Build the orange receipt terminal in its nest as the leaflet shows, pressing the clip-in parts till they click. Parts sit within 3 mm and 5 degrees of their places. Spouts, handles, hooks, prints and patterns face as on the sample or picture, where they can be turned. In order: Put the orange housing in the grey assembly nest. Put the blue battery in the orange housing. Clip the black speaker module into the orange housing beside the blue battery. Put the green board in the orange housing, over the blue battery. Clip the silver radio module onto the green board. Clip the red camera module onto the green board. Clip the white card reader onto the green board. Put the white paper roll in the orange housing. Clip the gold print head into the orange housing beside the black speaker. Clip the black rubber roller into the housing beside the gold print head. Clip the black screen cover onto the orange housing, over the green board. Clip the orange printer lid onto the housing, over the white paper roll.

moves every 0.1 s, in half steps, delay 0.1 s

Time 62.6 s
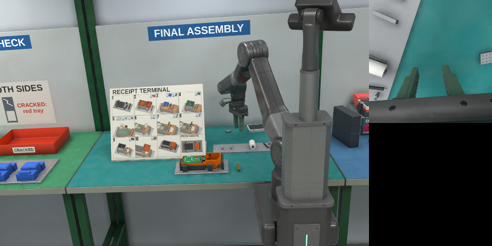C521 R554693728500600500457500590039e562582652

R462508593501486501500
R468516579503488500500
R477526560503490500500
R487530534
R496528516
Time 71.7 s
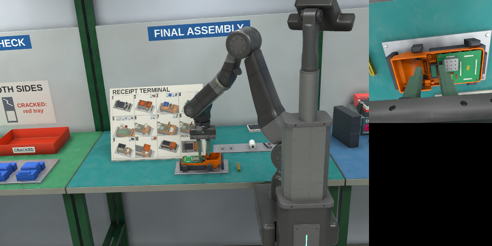C521 R510689649500600500400500510027e549560604

R613504482500510500500
R614504483500510500500
R614504483501510499500
R615506482500510497500
R614506480499508499500
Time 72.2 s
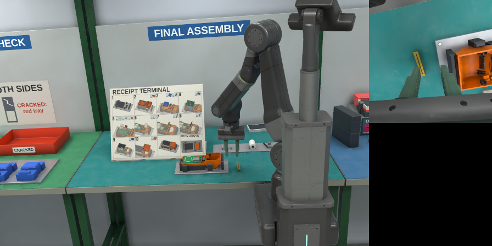C521 R540690645499600500402499519034e565555599

R613504482500508500500
R613504485501510499500
R614504483500510497500
R614504483500510497500
R613504485501510499500
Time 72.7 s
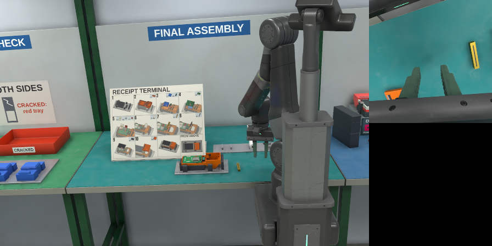C521 R570692640499600500404499527034e577553595

R613506485501508499500
R614506483499508499500
R614504483499510499500
R610504485500510497500
R606508486500508497500
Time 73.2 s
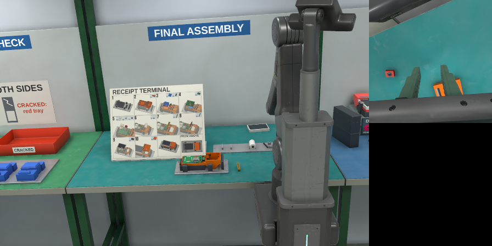C521 R600693635499600500407499536034e585553596

R590518488500506497500
R572526490500506497500
R544530497
R521528501
R506518500
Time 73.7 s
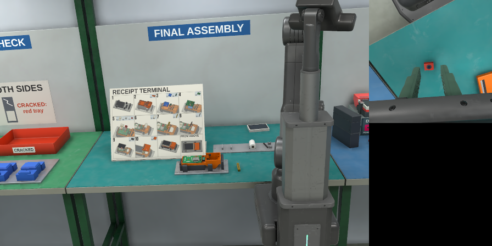C521 R621698632499600500409499541034e595555606

hold
R500500500
hold
R500500500500502500500
hold
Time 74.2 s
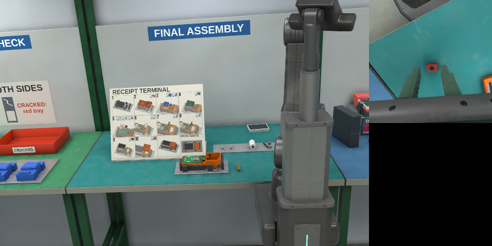C521 R622701632500600500409500541034e596556610

R499506501
R497516503
R497524500
R497524500
R499518499
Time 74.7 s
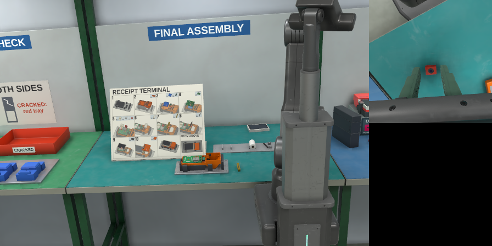C521 R622704632500600500409500542034e598558614

hold
hold
hold
R499500499500500500466
hold
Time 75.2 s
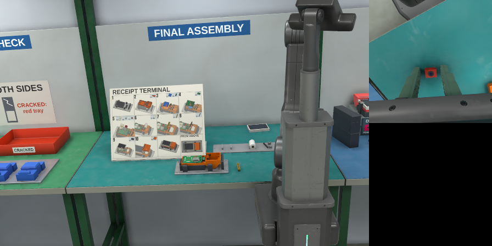C521 R622706632500600500409500542034e599559617

hold
R500498500
hold
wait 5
R497500500
hold
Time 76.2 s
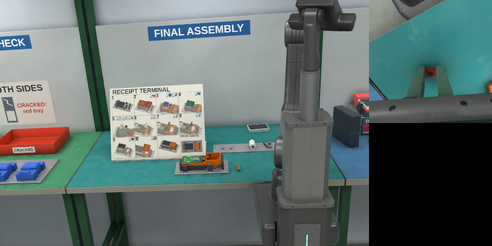C521 R622706632500600500409500542018e599559617

hold
R499500499
hold
R499498499
R500488500
R500472500
R494446500
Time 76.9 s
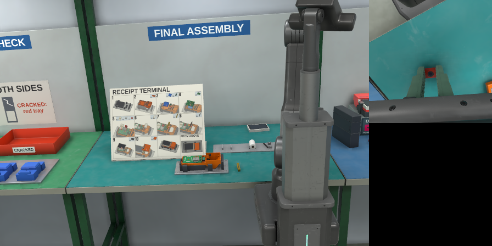C521 R621704633500600500409500542018e598558616

R483428503
R454434509500496500500
R421452514500492500500
R400476519500490500500
R393492524499490501500
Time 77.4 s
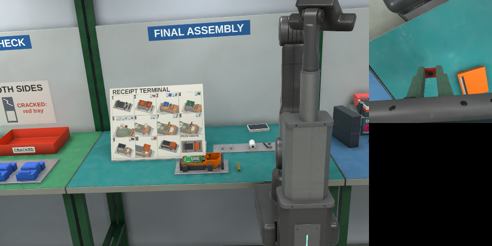C521 R609689635501600500408501538018e588552594

R392498522500492503500
R392498522500492503500
R390500521500490503500
R390500524500490503500
R390500524500490503500
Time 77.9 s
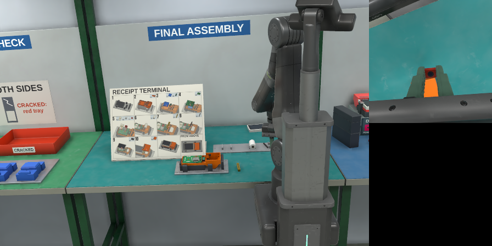C521 R581689641501600500405501530018e582552591

R392500522499490501500
R390500521500492500500
R389500522501492501500
R392500522500490503500
R393500524500490503500
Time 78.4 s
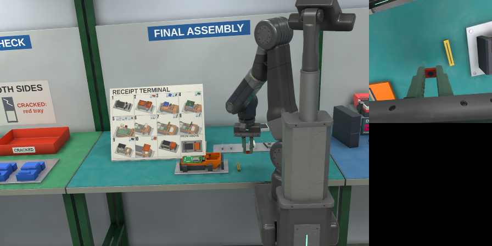C521 R552688646501600500403501522018e572553597

R392500522499490501500
R392500522499490501500
R392500522500492503500
R393500521501492501500
R396498521500490500500
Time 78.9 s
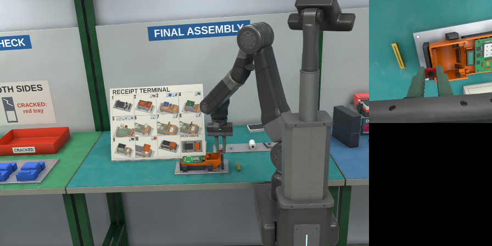C521 R523688652500600500401500514018e558558603

R399500521499490501500
R412504519500492503500
R430510514501494501500
R455514510
R476518505
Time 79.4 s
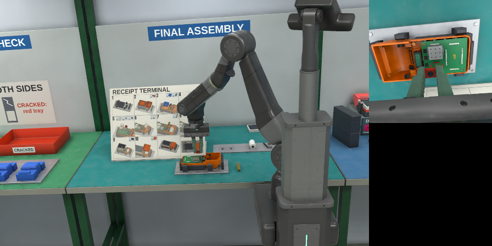C521 R499689657500600500400500507018e543564608

R493512502
R500504500
hold
R501500499500498500500
hold
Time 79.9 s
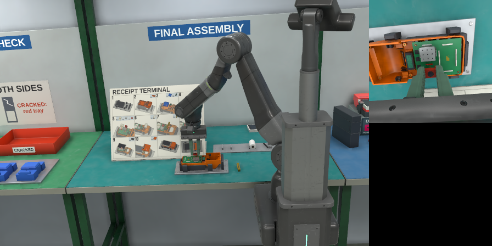C521 R497692658500600500400500507018e540566610

hold
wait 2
R504498498
R506496500
hold
hold
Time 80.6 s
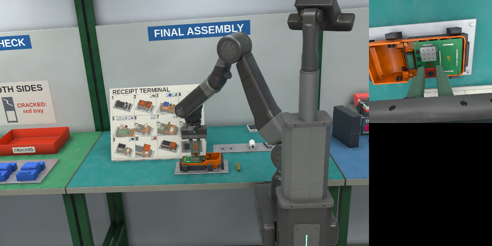C521 R498692658500600500400500506018e540566610

hold
R501508499
R501516499
R501522499
R503524500
R503524500
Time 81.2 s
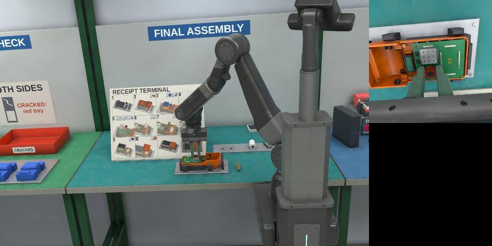C521 R498695658500600500400500506018e538567611

R501532499
hold
R501530499
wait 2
R503530500499500499510
R503530500499500499503
R501526499
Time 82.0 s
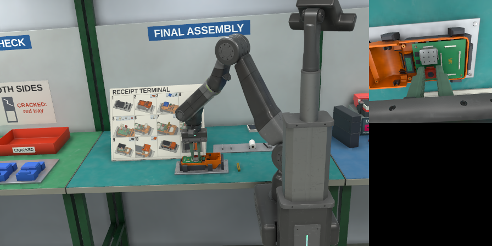C521 R498695658500600501400500506018e538568611

R501520499
R501512499
R501506499
R501502499
hold
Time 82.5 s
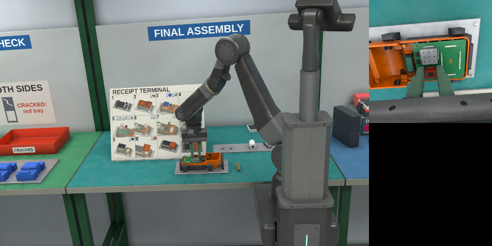C521 R498695658500600500400500506021e538567611

hold
R501490499
R507476501500498500500
R532468510500488500500
R560472520499476501540
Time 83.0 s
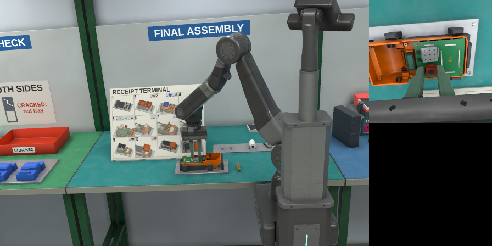C521 R499692658500600500400500504021e539566610

R585484529499464501540
R599496535500458500540
R606504536501454499540
R606506536501454499527
R603504536500454500500
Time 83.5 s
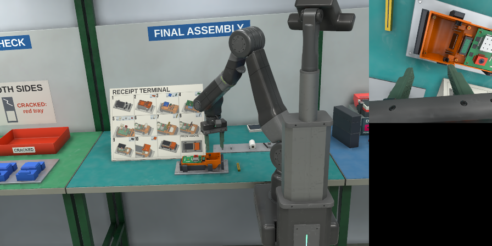C521 R523690667500600500405500469062e551562613

R603504536500456500500
R605504537501456499500
R605504537501454499500
R603504536501454499500
R605504534499454499500
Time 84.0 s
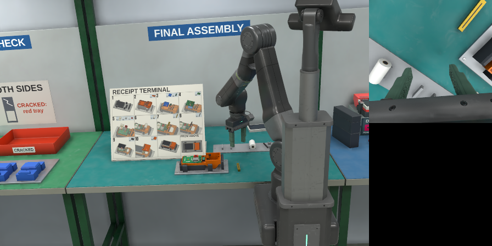C521 R550691677499600500426499433062e563561619

R605504534499454499500
R605504537501454499500
R605504537501454499500
R603504536501454499500
R602504537501456499500
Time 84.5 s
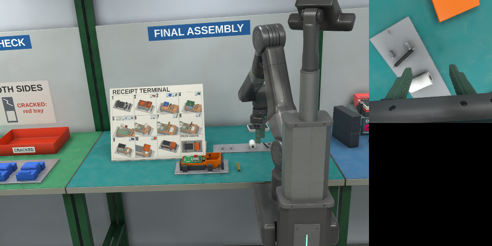C521 R578692686499600499460499408062e574563626

R603504536501456499500
R603504536500454500500
R602506535500454500500
R599506535501456499500
R593506532501458499500
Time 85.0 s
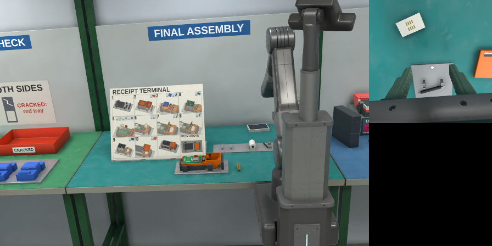C521 R605694697499600500501500400062e586567636

R577516525501466499500
R560526520501474499500
R536528511501484499500
R516526504500492500500
R503514500
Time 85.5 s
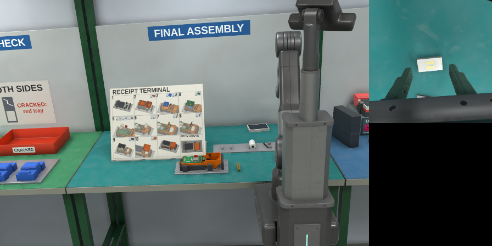C521 R622700702499600500525500403062e596573644

hold
R499498499
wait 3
R497500497
hold
R497498497
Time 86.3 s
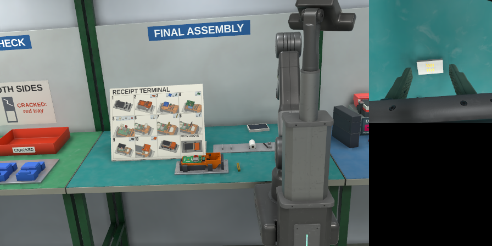C521 R622701702499600500526500403062e596574645

hold
R499498499
hold
R499504499
R499514499
R499522499
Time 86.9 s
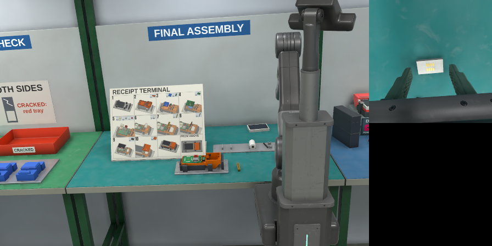C521 R621702702499600500526500403062e596574646

R500524500501500499500
R500516497
R500506497
hold
R499500499500500500460
R499500499500500500460
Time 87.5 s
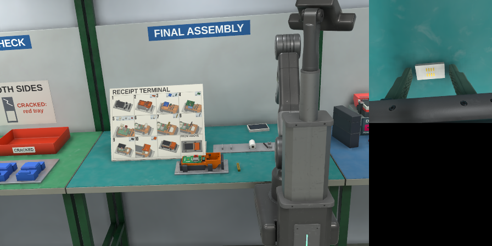C521 R621706702500600500526500403062e596576648

R499498499500500500460
R500498497500500500460
R500498497500500500490
R499498499500500500490
R499498499500500500490
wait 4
R500486500
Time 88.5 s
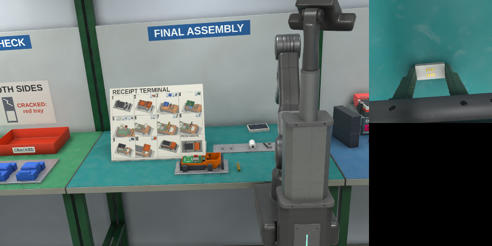C521 R621706702500600500526500403046e596577648

R499470499
R493442496
R483426492
R451434482500502500500
R421456470500506500500
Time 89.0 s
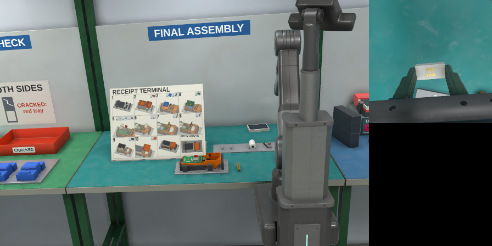C521 R618694702500600500525500403046e594571641

R401478463500508500500
R397490461500508500500
R394498461499506501500
R394498461499506501500
R395498460500508500500
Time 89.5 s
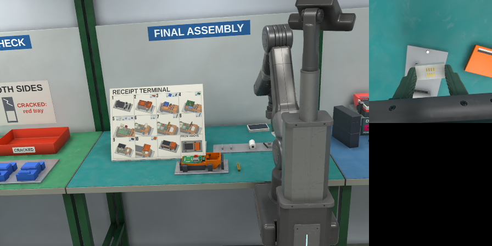C521 R592690692500600500519500402046e582564630

R395496460500508500500
R397496461500506503500
R397496461500506503500
R397498461499508501500
R395498460499508501500
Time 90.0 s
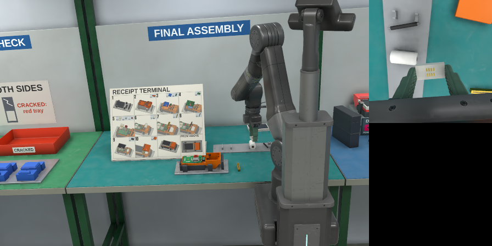C521 R564689682500600500512500401046e571561622

R397496461500506500500
R397496461501506501500
R397498461500508503500
R397498461499508501500
R395496463499506501500
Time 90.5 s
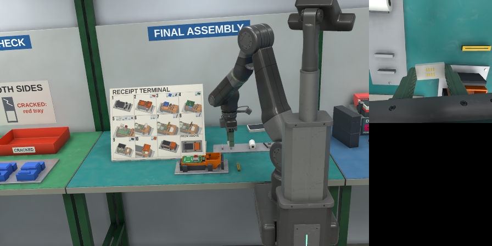C521 R536688671500600500505500400046e560560615

R395496463499506501500
R397498461500508503500
R397498461500508503500
R398496463499506501500
R402498464500506500500
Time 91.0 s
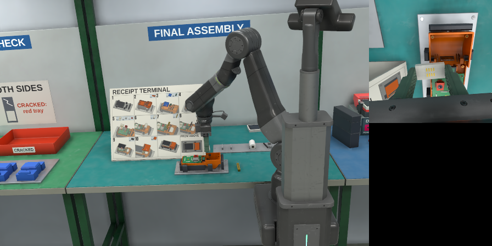C521 R508688661500600500499500400046e548563610

R414504469500506500500
R430508473500506503500
R456514483
R477518490
R491512497
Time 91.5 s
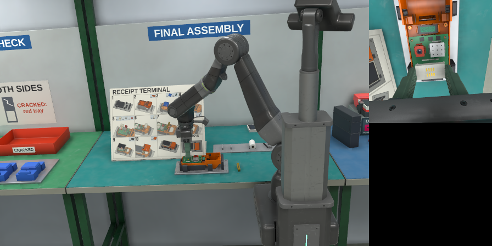C521 R489690654500600500495500400046e537567608

R499504499500500500500
hold
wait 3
R504498501
hold
R506500500
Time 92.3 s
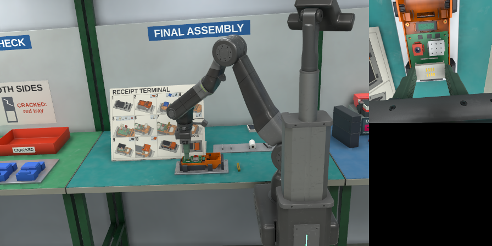C521 R488691654500600500495500400046e536568609

hold
hold
R500498500
R500502500
R501510499500502500500
R501520499
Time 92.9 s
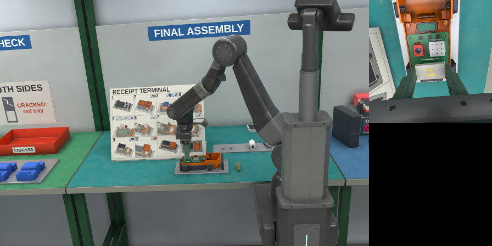C521 R489692655500600500495500400046e536568609

R503524500
R503524500
R503528500
R503532500
hold
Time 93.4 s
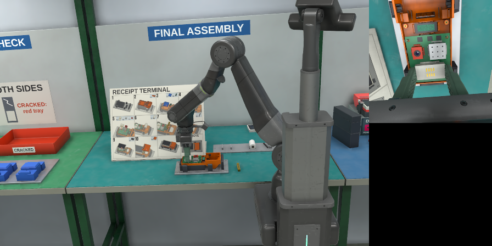C521 R489695654499600500494500400047e533569610

hold
R503530500499500499510
R503530500499500499503
R503526500
R503520500
R501512501
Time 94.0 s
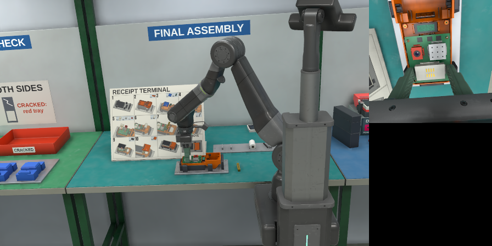C521 R489696654500600500494500400057e533569610

R501500501
R501496501
hold
hold
hold
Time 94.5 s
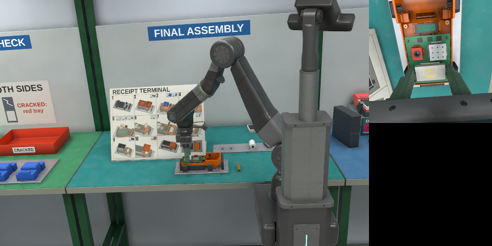C521 R489695655500600499494499400052e534569610

R501498499500500500504
hold
hold
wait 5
R503486500
R507474504500504500500
